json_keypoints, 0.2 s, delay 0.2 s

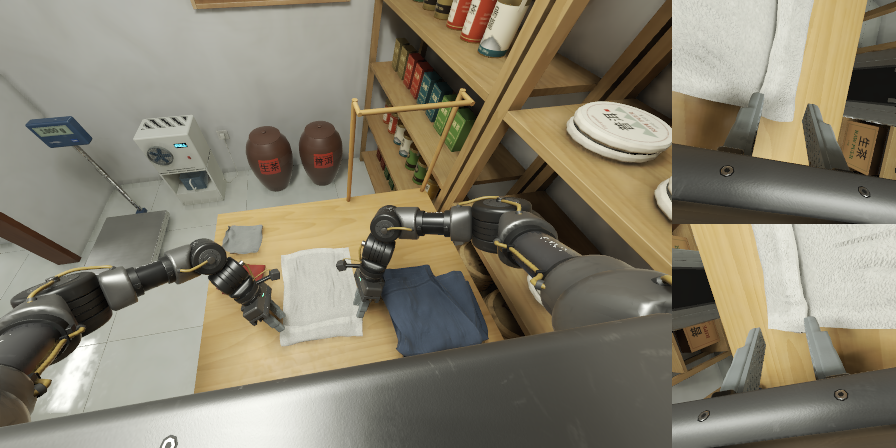R 335 -112 878, -44 28 -85, 89 0 -45, 38. L 333 122 875, -40 -47 -79, -89 -1 46, 38. Base. Head -9 54. Camera 122 -11 1623, 58 -9 -81, -15 -99 0
{"right": {"points": [387.9, -145.7, 980.6, 309.8, -111.9, 891.1, 361.1, -111.6, 865.0]}, "left": {"points": [380.5, 177.8, 969.8, 307.0, 121.5, 888.1, 358.2, 122.1, 861.9]}, "base": [0.0, 0.0, 0.000], "head": [-0.149, 0.949]}

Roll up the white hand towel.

{"right": {"points": [361.5, -132.4, 1005.0, 298.2, -96.7, 903.4, 365.4, -96.6, 885.4]}, "left": {"points": [358.5, 145.3, 1001.8, 296.7, 102.6, 902.0, 363.9, 103.3, 884.3]}, "head": [-0.151, 0.949]}
